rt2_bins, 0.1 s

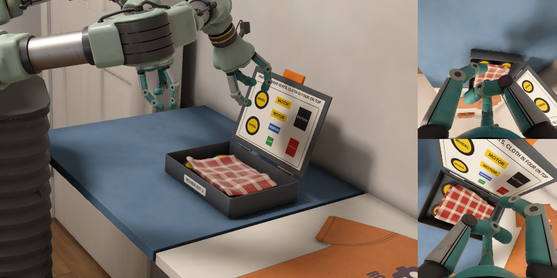R 665 -142 1019, 52 13 -84, 27 -96 2, 43, tips 0 29 102, 26 15 147, -26 15 147. L 509 38 935, 21 -21 -96, 54 84 -7, 28, tips 0 -28 103, 7 -4 147, -26 -15 147. Base. Camera 94 -1545 1494, 30 88 -37, 95 -30 6

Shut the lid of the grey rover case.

0 140 136 135 127 123 127 178 128 128 128 128 128 128 128 128 128 128 128 128 128 128 128 204 128 128 128 128 128 128 128 128 128 128 128 128
